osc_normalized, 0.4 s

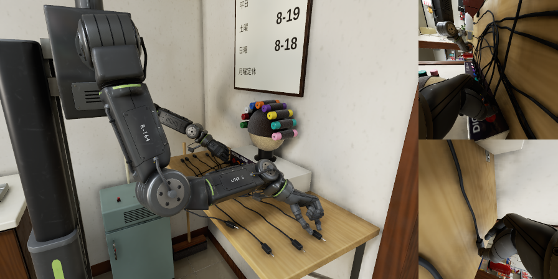R 534 -350 21, 1 -68 -73, 100 1 0, 10, tips 13 24 105, 13 56 106, 5 36 62, -8 34 55, -17 33 50. L 549 141 37, 67 -2 -74, 1 100 -2, 3, tips 14 -28 105, 13 -50 106, 6 -37 56, -8 -35 49, -18 -34 45. Base. Camera 43 -704 444, 43 86 -29, 89 -45 -2

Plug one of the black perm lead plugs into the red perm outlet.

[0.003, 0.000, -0.028, 0.000, 0.000, 0.000, 0.76, 0.000, 0.000, 0.000, 0.000, 0.000, 0.000, 0.000, 0.000, 0.000, 0.000, 0.000, 0.000, 0.000, 0.000, 0.000, 0.049, 0.004, 0.001, 0.007, -0.009, 0.003, 1.00, 0.000, 0.000, 0.000, 0.000, 0.000, 0.000, 0.000, 0.000, 0.000, 0.000, 0.000, 0.000, 0.000, 0.000, 0.000, 0.000, 0.000, 0.000]
